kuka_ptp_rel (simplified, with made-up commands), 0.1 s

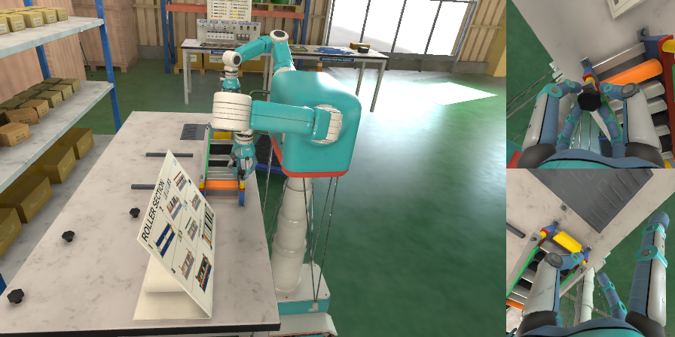R joints 53 116 -52 136 -72 76 44, 273 -421 1068, 0 1 -100, -99 12 0, 32, tips 0 -23 123, 92 0 112, 0 23 123, -94 0 111. L joints 99 46 -96 138 -92 67 126, 262 123 984, 0 0 -100, 96 27 0, 38, tips 0 26 123, 26 0 123, 0 -26 123, -26 0 123. Torso joints 496. Base. Camera 386 1143 1586, -14 -86 -49, -99 12 6

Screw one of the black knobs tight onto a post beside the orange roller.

R: PTP_REL {A1 0.00, A2 0.02, A3 -0.01, A4 -0.05, A5 0.03, A6 0.01, A7 -0.07}
R: GRIP(32.3)
L: PTP_REL {A1 -0.23, A2 -0.13, A3 0.33, A4 0.00, A5 -0.15, A6 0.29, A7 9.79}
L: GRIP(29.9)
